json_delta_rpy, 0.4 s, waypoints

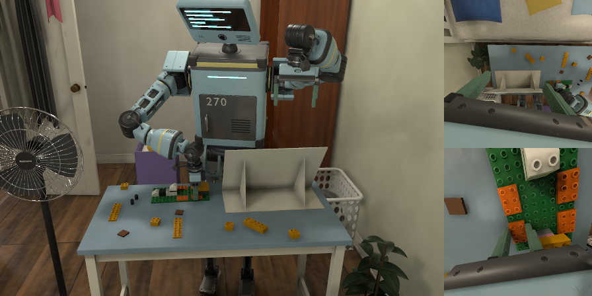R 327 -107 23, 0 0 -100, -97 -25 0, 31. L 530 281 512, 0 0 -100, 0 -100 0, 110. Base. Camera 1725 229 828, -92 -14 -38, -15 99 0

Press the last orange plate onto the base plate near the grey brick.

{"right": {"grip": 0.42}, "left": {"position": {"x": 0.0, "y": 0.0, "z": 0.2}}, "base": {"forward": -0.1, "left": 0.1, "turn_left": 0.0}}
